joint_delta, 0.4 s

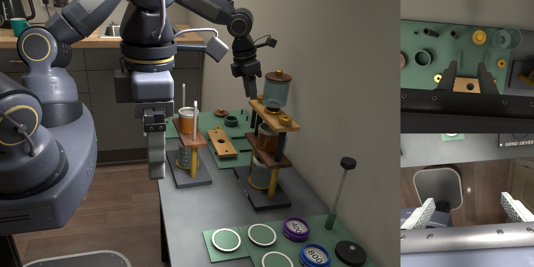R joints -46 -13 -48 118 -31 73 9, 303 -321 272, 0 0 -100, 0 -100 0, 110. L joints -9 51 4 69 -32 52 25, 646 125 165, 26 -1 -96, -2 -100 0, 34. Torso joints 530. Base. Camera 276 -710 503, 22 86 -47, 97 -22 4

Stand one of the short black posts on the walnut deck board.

R500500500501500500500500 L557592510394476450455500 B500500500
